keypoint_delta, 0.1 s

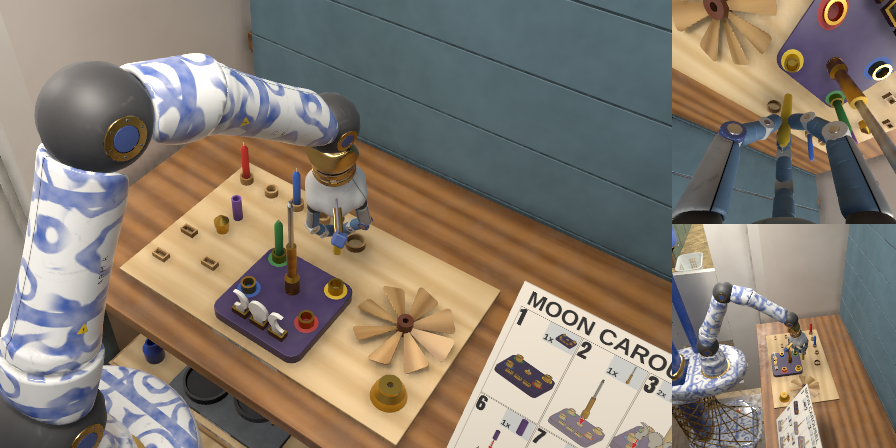R 27 771 742, 8 97 25, -89 -4 45, 9, tips 0 -12 146, 12 7 146, -11 6 146. Camera 921, 2 72 69, 100 -3 0

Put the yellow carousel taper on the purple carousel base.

R499515473490501502506501494t500512494i486492492m514492492
